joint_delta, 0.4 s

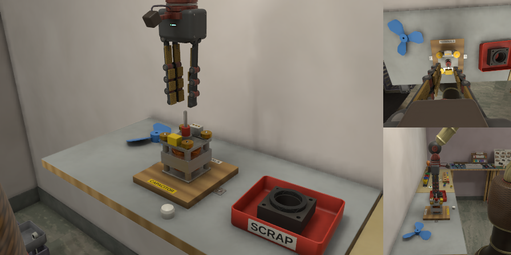R joints -17 16 35 87 0 41 4, 577 169 204, 0 0 -100, 23 -97 0, 35. Torso joints 313. Camera 171 -415 422, 54 75 -38, 80 -59 -1

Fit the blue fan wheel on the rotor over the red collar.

R439570481429497522535511
